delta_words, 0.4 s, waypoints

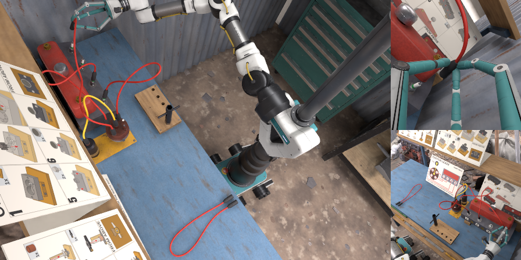R -373 946 856, -85 3 -52, -49 -41 77, 9, tips 0 -18 198, 6 4 197, -6 5 197. Camera 1218, 12 91 39, 99 -13 0

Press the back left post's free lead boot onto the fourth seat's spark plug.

R left 9 down 40 near 1 tipnear 17 ccw 2 tipright 10 open 5t501529489i490480492m504483496
